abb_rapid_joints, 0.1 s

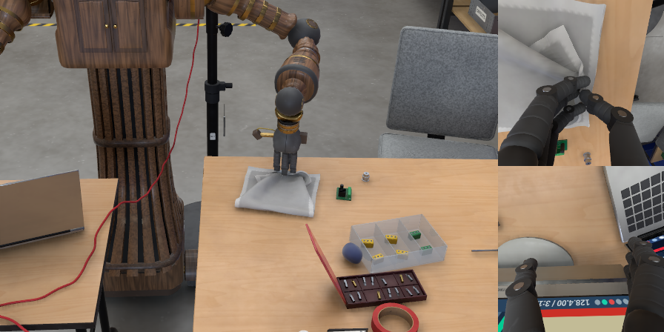R joints 47 22 58 16 -107 -102, 661 -452 115, 0 0 -100, 0 100 0, 126, tips 0 -75 145, 23 74 147, 0 74 147, -23 74 147. L joints -15 63 110 61 -92 5, 357 484 39, -14 3 -99, -96 23 14, 0, tips 0 7 144, 23 3 144, 0 -11 149, -23 2 144. Torso joints 709. Camera 1901 248 1085, -83 7 -56, 7 100 3
T_ROB_R: MoveAbsJ [47.1,22.4,58.1,15.7,-106.8,-102.1], vmax, fine, tool0;
T_ROB_R: g_MoveTo 126.1;
T_ROB_R: Set_thumb [0.0,-75.3,145.1];
T_ROB_R: Set_index [23.0,73.6,146.7];
T_ROB_R: Set_middle [0.0,73.6,146.7];
T_ROB_R: Set_ring [-23.0,73.6,146.7];
T_ROB_L: MoveAbsJ [-15.2,63.4,110.3,61.0,-92.4,4.9], vmax, fine, tool0;
T_ROB_L: g_MoveTo 0.0;
T_ROB_L: Set_thumb [0.0,6.6,144.0];
T_ROB_L: Set_index [23.0,3.2,144.2];
T_ROB_L: Set_middle [0.0,-11.1,149.2];
T_ROB_L: Set_ring [-23.0,2.2,144.1];
Set_torso [708.7];

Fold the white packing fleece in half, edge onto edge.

T_ROB_L: MoveAbsJ [-16.4,63.2,110.2,60.3,-90.4,4.7], vmax, fine, tool0;
T_ROB_L: Set_thumb [0.0,-1.8,140.0];
T_ROB_L: Set_middle [0.0,2.4,143.7];
T_ROB_L: Set_ring [-23.0,2.3,144.1];
